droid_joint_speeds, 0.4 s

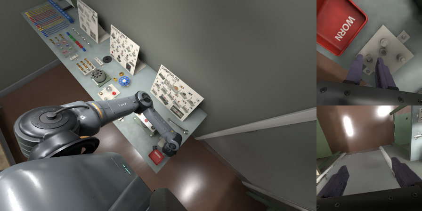R joints 4 137 -4 108 -74 44 112, 355 -504 611, 0 0 -100, 0 100 0, 94. L joints 48 6 -108 86 -63 -40 107, 235 -15 42, 0 1 -100, 87 50 0, 30. Torso joints 683. Base. Head 45 69. Camera 200 40 930, 26 26 -93, 71 -71 0

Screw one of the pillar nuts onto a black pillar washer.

[0.00, 0.00, 0.00, 0.00, 0.00, 0.00, 0.00, 0.00, -0.03, -0.01, -0.03, -0.09, 0.09, 0.01, -0.09, 0.68, 0.000, 0.000, 0.000, 0.000, 0.00, 0.00]
